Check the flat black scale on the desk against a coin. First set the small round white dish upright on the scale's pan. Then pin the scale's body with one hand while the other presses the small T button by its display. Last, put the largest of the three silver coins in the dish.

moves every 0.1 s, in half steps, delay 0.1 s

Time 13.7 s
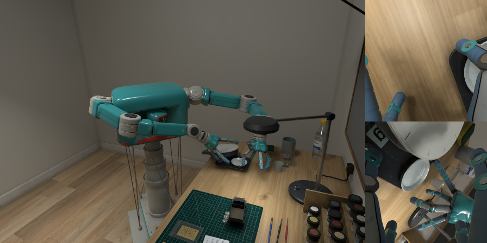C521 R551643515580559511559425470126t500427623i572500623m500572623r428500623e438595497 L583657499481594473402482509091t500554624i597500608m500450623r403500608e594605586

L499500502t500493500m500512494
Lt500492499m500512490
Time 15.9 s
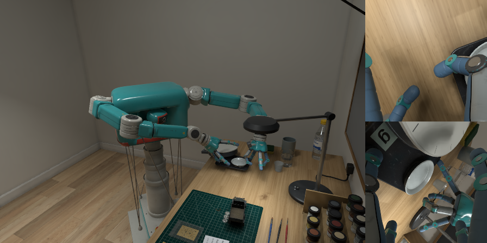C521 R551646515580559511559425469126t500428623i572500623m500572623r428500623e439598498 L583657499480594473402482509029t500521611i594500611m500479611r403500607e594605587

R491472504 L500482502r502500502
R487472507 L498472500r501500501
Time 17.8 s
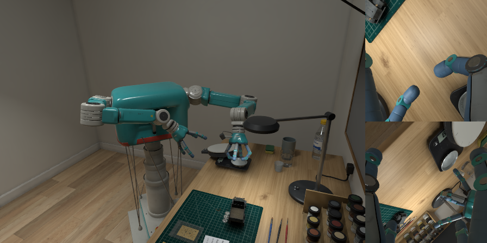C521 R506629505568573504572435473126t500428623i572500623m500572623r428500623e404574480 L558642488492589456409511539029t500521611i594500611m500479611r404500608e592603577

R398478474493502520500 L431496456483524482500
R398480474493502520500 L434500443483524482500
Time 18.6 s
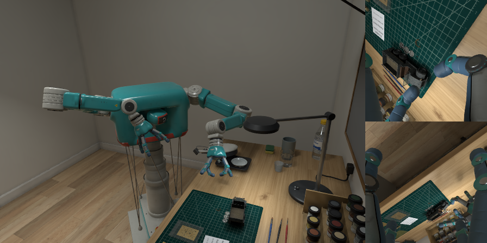C521 R461621494545589492586455477126t500427623i572500623m500572623r428500623e368558485 L531644458496578438432543559029t500521611i594500611m500479611r404500608e576611550

R454494491496500509500 L455514414488516486500
R476496496 L455516423488516486500
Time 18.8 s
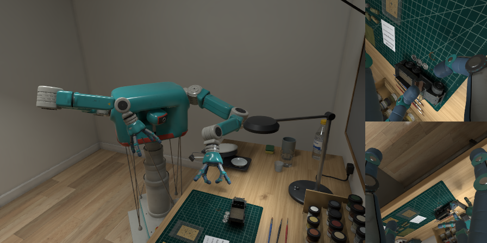C521 R453621492540591490588459477126t500427623i572500623m500572623r428500623e362557487 L525646449495575435438549561029t500521611i594500611m500479611r404500608e569612544

L457518437486516487500
R500498502 L464516456489512490500
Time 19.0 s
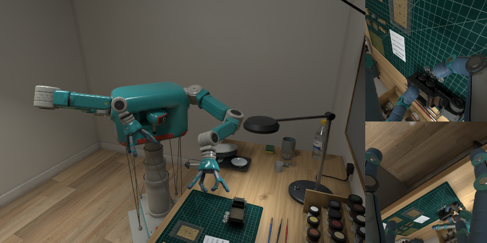C521 R450620491538592489589461477126t500428623i572500623m500572623r428500623e360557488 L520648439495573432445555563029t500521611i594500611m500479611r404500608e562612538

L474510472492508492500
L484506487495506495500
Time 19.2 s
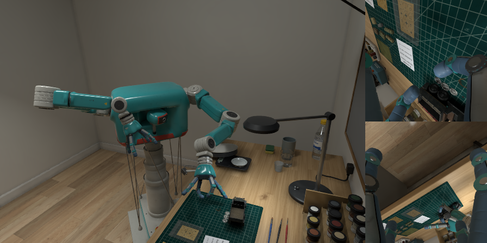C521 R450620491538592489589461477126t500428623i572500623m500572623r428500623e360557488 L516650434494570429451560563029t500521611i594500611m500479611r404500608e556612534

hold
hold
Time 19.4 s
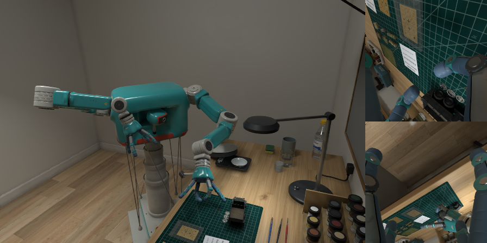C521 R450621491538592489589461477126t500428623i572500623m500572623r428500623e360557488 L514651432494569428454562563029t500521611i594500611m500479611r404500608e554613533

hold
hold
hold
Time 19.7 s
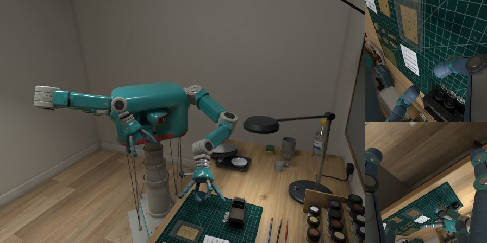C521 R450621491538592490589461477126t500427623i572500623m500572623r428500623e360557488 L514651432494569428454562563029t500521611i594500611m500479611r404500608e554613534

L500500475
L499502447
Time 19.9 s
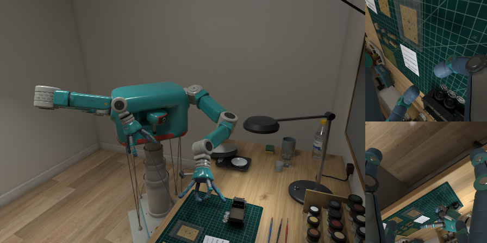C521 R450621491538592489589461477126t500428623i572500623m500572623r428500623e360557488 L514652431494569428454562563029t500521611i594500611m500479611r404500608e554613534

L494506437
L496512443
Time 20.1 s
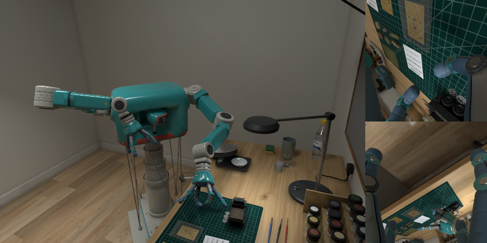C521 R450621491538592490589461477126t500427623i572500623m500572623r428500623e360557488 L514652424494569428454562563029t500521611i594500611m500479611r404500608e549612530

L502514467
L506514490
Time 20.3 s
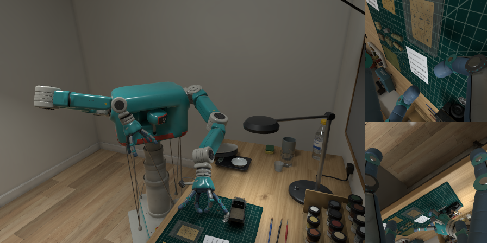C521 R450621491538592489589461477126t500428623i572500623m500572623r428500623e360557488 L513654419493569428454562564029t500521611i594500611m500479611r404500608e540611527

L506514500
L502512501
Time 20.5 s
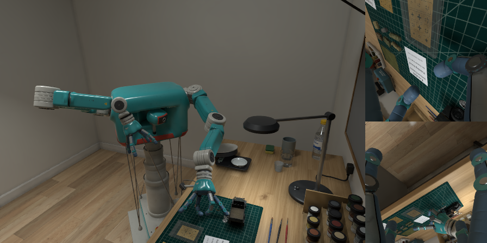C521 R450621491538592489589461477126t500427623i572500623m500572623r428500623e360557488 L514656418493569428454562564029t500521611i594500611m500479611r404500608e538611526

L497506503r501500501
L495504503500498500500r501500501
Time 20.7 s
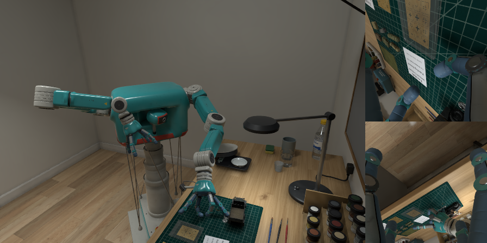C521 R450620491538592489589461477126t500427623i572500623m500572623r428500623e360557488 L514657418494569428454562563029t500521611i594500611m500479611r403500608e537611526

L487502507
L479502514r502500502
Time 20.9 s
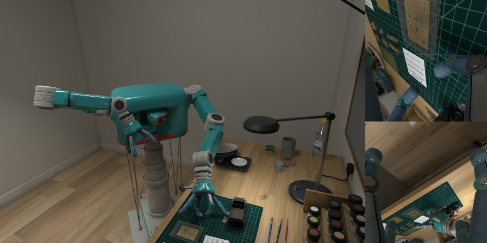C521 R450621491538592489589461477126t500428623i572500623m500572623r428500623e360557488 L513657418495569428454563563029t500521611i594500611m500479611r402500607e537611526

L474502527
L471500540r503500503
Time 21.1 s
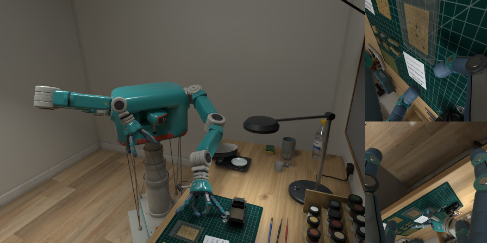C521 R450621491538592490589461477126t500428623i572500623m500572623r428500623e360557488 L511657420495569428454563563029t500521611i594500611m500479611r402500607e537612526

L474500552501500504500e543524524
L479502561
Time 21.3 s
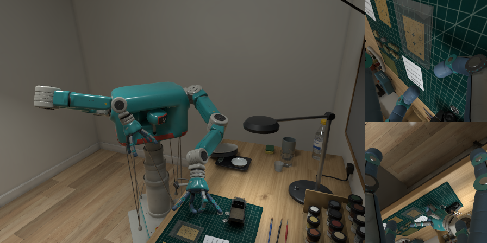C521 R450621491538592490589461477126t500427623i572500623m500572623r428500623e360557488 L508657424495569428454563563029t500521611i594500611m500479611r403500608e541613528

L480502567
L481500565r501500501
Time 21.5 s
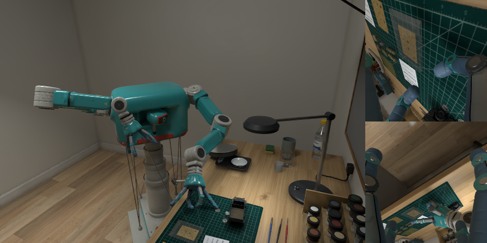C521 R450621491538592490589461477126t500428623i572500623m500572623r428500623e360557488 L506657431495569428454563563029t500521611i594500611m500479611r404500609e546616531

L484500558
L486500549
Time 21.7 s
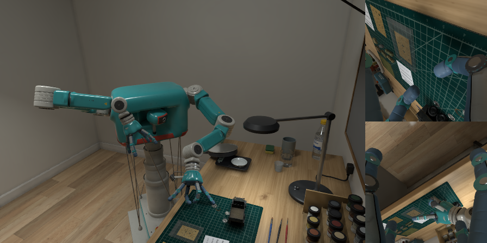C521 R450621491538592490589461477126t500428623i572500623m500572623r428500623e360557488 L504657438495569428454563563029t500521611i594500611m500479611r404500609e550617533

L489500538
L492498527
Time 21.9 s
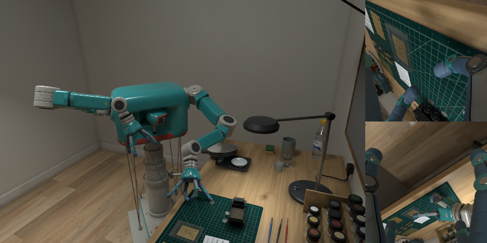C521 R450621491538592490589461477126t500428623i572500623m500572623r428500623e360557488 L502657442495569428454563563029t500521611i594500611m500479611r404500609e553618535

L498482515
L502466508505500503500
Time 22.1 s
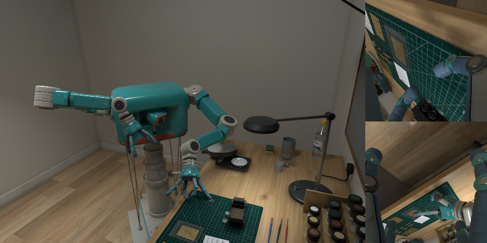C521 R450621491538592490589461477126t500428623i572500623m500572623r428500623e360557488 L502657444495569428454562563029t500521611i594500611m500479611r404500609e554619536

L511468503515498500500
L520486505524498498500r499500499
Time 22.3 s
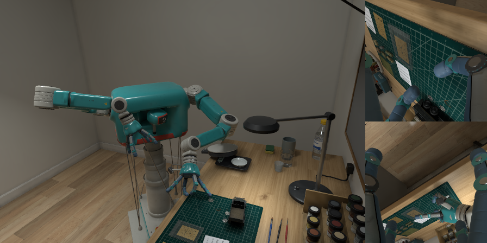C521 R450621491538592490589461477126t500428623i572500623m500572623r428500623e360557488 L502653445494571430454560565029t500521611i594500611m500479611r405500609e555617536

L525502508531498498500
L527508508532498498500
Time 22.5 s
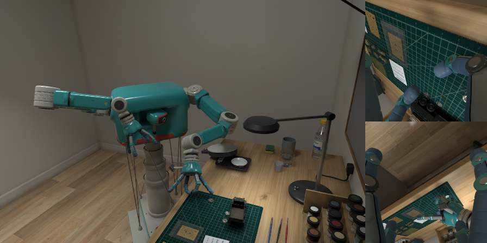C521 R450621491538592489589461477126t500428623i572500623m500572623r428500623e360557488 L505653446495578438454553571029t500521611i594500611m500479611r404500609e555613534

L525510508534498497500
L525508508534500497500
